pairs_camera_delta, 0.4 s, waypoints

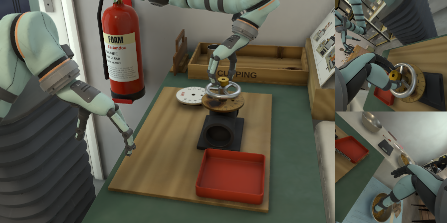R -107 50 640, 4 86 51, 92 16 -35, 81, tips 13 -10 103, 18 89 104, 3 90 105. L 138 -81 951, 5 86 50, 84 -31 45, 32, tips 13 -17 104, 18 -62 105, 4 -61 105. Base. Camera 599, -5 -86 -51

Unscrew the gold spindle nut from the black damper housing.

R: position x=+0 y=-1 z=+1 | L: position x=-1 y=+0 z=+1 rotation rx=+0.4 ry=+0.3 rz=+0.0 grip=-3 thumb thumb_x=+0 thumb_y=-3 thumb_z=+0 index index_x=+0 index_y=+2 index_z=+0 middle middle_x=+0 middle_y=+2 middle_z=+0 | base forward=+0 left=+0 turn_left=+0.0
